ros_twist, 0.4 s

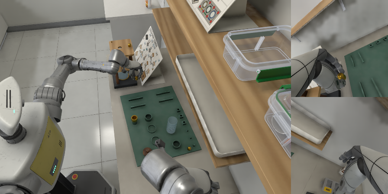R 657 -170 529, 0 0 -100, 100 0 0, 104, tips 9 -10 133, 25 112 135, 7 113 135, -11 113 131. L 463 591 240, 2 -1 -100, -89 -46 -1, 14, tips 16 -35 134, 26 -64 135, 7 -65 135, -11 -47 60. Base. Camera 510 -342 1200, 1 62 -78, 100 -1 0

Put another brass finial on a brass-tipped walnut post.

right_twist: {linear: {x: 0.000, y: 0.000, z: 0.000}, angular: {x: 0.00, y: 0.00, z: 0.00}}
right_gripper: {position: 0.104}
right_thumb: {thumb_x: 0.000, thumb_y: 0.000, thumb_z: 0.000}
right_index: {index_x: 0.000, index_y: 0.000, index_z: 0.000}
right_middle: {middle_x: 0.000, middle_y: 0.000, middle_z: 0.000}
right_ring: {ring_x: 0.000, ring_y: 0.000, ring_z: 0.000}
left_twist: {linear: {x: -0.137, y: 0.123, z: 0.152}, angular: {x: -0.01, y: -0.01, z: 0.22}}
left_gripper: {position: 0.000}
left_thumb: {thumb_x: 0.000, thumb_y: 0.000, thumb_z: 0.000}
left_index: {index_x: 0.000, index_y: 0.000, index_z: 0.000}
left_middle: {middle_x: 0.000, middle_y: 0.000, middle_z: 0.000}
left_ring: {ring_x: 0.000, ring_y: 0.000, ring_z: 0.000}
cmd_vel: {linear: {x: 0.000, y: 0.000}, angular: {z: 0.000}}
